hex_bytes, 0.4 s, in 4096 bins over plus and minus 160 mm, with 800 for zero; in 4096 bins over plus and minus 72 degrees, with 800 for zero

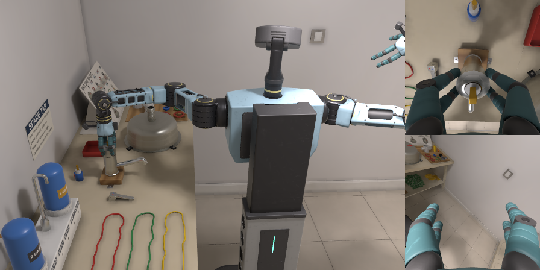R 731 456 1482, -34 53 77, 69 -42 59, 112, tips 19 -66 131, 19 66 131, -19 66 131, -19 -66 131. L -395 837 1362, 0 100 0, -7 0 100, 42, tips 19 29 131, 19 -28 131, -19 -29 131, -19 30 132. Base. Camera 1808, 0 49 87, 100 0 0

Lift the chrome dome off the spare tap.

8067FB7FF8008008000008008008008008008008008008008008008008067FA7A0800800800CFE8036857478009F56C88009FD6C78005E76B6800800800
